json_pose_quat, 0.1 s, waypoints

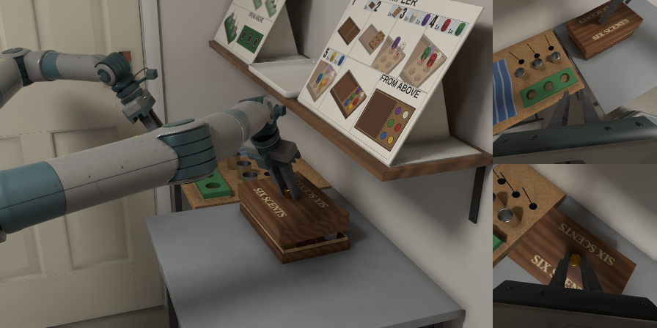R 816 119 108, 40 19 -89, 52 -86 5, 27. L 566 381 161, 50 -18 -85, -34 -94 1, 26. Base. Camera 324 -1124 751, 27 88 -39, 95 -30 -1
{"right": {"position": [0.816, 0.119, 0.108], "rotation": [0.037, -0.936, -0.266, -0.227], "gripper": 0.027}, "left": {"position": [0.566, 0.381, 0.161], "rotation": [0.050, 0.947, -0.164, 0.273], "gripper": 0.026}, "base": [0.000, 0.000, 0.000]}

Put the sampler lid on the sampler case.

{"right": {"position": [0.821, 0.114, 0.094], "rotation": [0.034, -0.935, -0.267, -0.230], "gripper": 0.000}}
